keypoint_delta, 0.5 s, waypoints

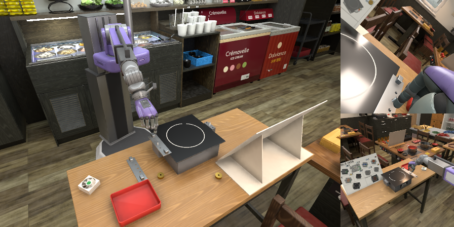R -76 529 703, 5 100 -7, 50 -9 -86, 15, tips 15 24 122, 15 71 123, 7 36 87, -8 31 78, -18 32 71. Base. Camera 668, 0 54 84, 100 0 0

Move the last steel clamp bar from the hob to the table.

R501531500501500496497501504t500499500i500500500m500500500r500500499l500500500 B500500500
